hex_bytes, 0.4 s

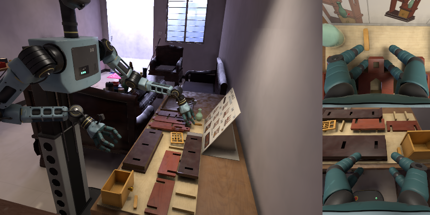R -207 516 779, 80 57 -20, -24 0 -97, 59, tips 19 -38 131, 19 38 131, -19 38 131, -19 -38 131. L 219 583 1167, 49 86 -12, -24 0 -97, 50, tips 19 33 131, 19 -33 131, -19 -24 131, -19 23 131. Base. Camera 628, 1 39 92, 100 -3 0

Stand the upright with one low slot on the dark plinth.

8008008008008008007898008008008008008008008008008008008008827FC6E880578F8018C9800800800800800800800800800800800800800800800
